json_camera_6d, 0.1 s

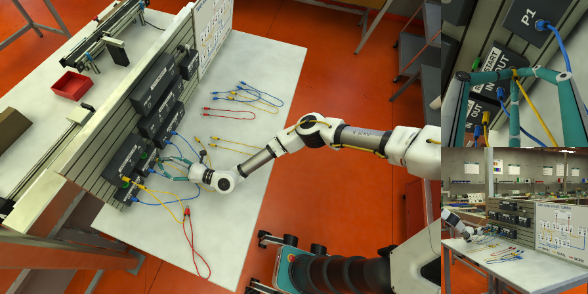R -245 58 902, -92 -26 28, 11 53 84, 7, tips 0 -9 198, 9 5 198, -9 6 198. Base. Camera 899, 2 -49 -87
{"arm": {"position": [-0.245, 0.058, 0.902], "rotation": [0.366, -0.807, 0.463, 0.112, 0.532, 0.839], "gripper": 0.007, "thumb": [0.000, -0.009, 0.198], "index": [0.009, 0.005, 0.198], "middle": [-0.009, 0.006, 0.198]}, "base": [0.000, 0.000, 0.000]}

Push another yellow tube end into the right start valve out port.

{"arm": {"position": [-0.251, 0.055, 0.902], "rotation": [0.366, -0.807, 0.464, 0.111, 0.533, 0.839], "gripper": 0.025, "thumb": [0.000, 0.014, 0.188], "index": [-0.019, -0.011, 0.183], "middle": [0.020, -0.011, 0.183]}, "base": [0.000, 0.000, 0.000]}
